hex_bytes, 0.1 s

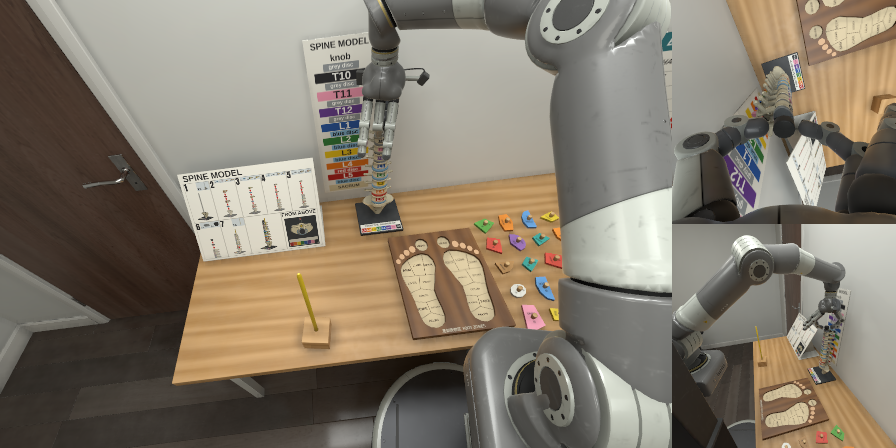R 85 485 719, 0 100 0, -25 0 -97, 36, tips 0 -31 158, 30 126 156, 0 28 160, -30 124 157. Base. Camera 858, -6 77 63, 100 8 0

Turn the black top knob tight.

80B80A7F87FF801830E2C80085A8008008008008007A6800800800800800800800
